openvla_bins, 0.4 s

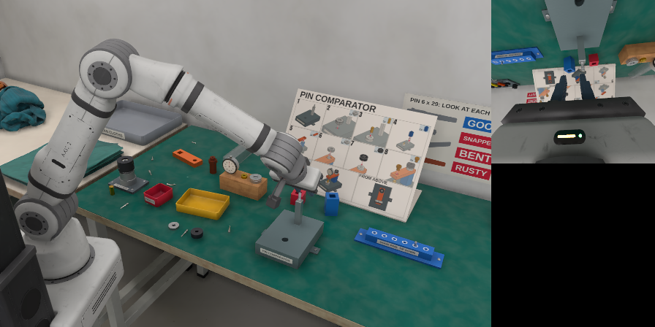R 149 64 1074, 34 39 86, -86 -25 45, 25. Camera 746, 0 -87 -49

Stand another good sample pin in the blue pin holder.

50 132 148 128 84 102 57
